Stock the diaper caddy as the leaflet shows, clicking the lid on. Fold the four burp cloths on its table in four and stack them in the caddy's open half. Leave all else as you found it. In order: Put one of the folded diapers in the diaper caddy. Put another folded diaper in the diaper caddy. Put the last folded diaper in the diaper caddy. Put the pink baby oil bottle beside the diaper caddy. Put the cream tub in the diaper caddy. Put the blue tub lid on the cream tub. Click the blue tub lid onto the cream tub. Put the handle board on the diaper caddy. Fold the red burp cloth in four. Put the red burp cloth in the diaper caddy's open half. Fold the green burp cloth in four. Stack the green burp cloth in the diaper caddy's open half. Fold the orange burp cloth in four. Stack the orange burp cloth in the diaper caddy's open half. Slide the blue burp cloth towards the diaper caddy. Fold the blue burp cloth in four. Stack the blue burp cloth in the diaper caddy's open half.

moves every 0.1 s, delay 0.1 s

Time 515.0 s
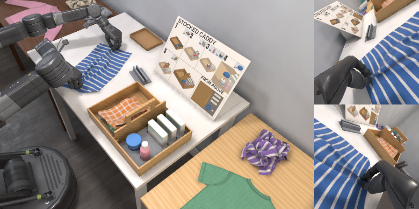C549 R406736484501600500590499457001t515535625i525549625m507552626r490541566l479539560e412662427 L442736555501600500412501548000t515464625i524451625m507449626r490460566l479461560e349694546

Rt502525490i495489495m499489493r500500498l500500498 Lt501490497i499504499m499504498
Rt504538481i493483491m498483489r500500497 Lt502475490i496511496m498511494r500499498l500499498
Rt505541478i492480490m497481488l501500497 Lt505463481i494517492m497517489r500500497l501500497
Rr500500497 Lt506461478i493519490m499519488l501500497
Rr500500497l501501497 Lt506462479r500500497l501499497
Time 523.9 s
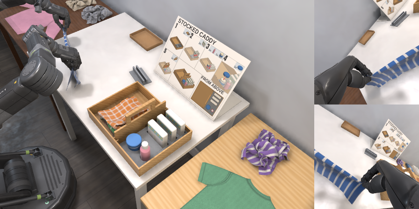C549 R407708484500600500594500533000t514538625i524547625m506551625r490543556l478542551e414647403 L380708560500600500406500466000t515460624i525451625m506451625r490457556l478458551e284683568

R514507503500500501500 L514507504499500501500
R515506504500500501500 L515505505499500501500
R515506504500500502500 L515505505500500502500
R515505504500500502500 L515505504
R515506504499500502500 L515505504500500502500
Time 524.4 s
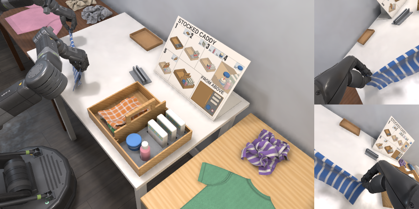C549 R415712487498600500594502533000t514538625i524547625m506551625r490543556l478542551e416651403 L387712563497600499406497467000t515460624i525451625m506451625r490457556l478458551e291683569

R515507504499500502500 L514506504499500502500
R514507504499500502500 L514508504499500503500
R513508503499500503500e503508504 L513509504499500503500
R513510503499500504500e503507502 L513509503499500503500
R513511503499500504500 L512510503499500504500
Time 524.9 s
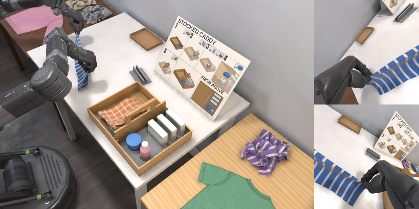C549 R422716490493600497594507533000t514538625i524547625m506551625r490543556l478542551e418655405 L395716566492600497406492467000t515460624i525451625m506451625r490457556l478458551e299683568

R512511503499500504500 L512511503499499504500
R512511503499500505500 L512512503499500505500
R513511503499500505500 L513511504499500505500
R513511503499500504500 L513510504499500504500
R512511503498500504500 L512510503499500504500
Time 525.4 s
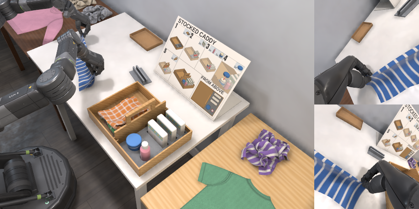C549 R428722492485599495593516533000t514538625i524547625m506551625r490543556l478542551e420660407 L401723568484599495407483467000t515460624i525451625m506451626r490457556l478458551e309684567

R512510503498500504500 L512510503498500504500
R513510503499500504500 L512510503498500504500
R513510503499500504500 L513510504499500504500
R513510503499500504500 L513510504500500504500
R513509503499500503500 L513509503499500503500e520499493
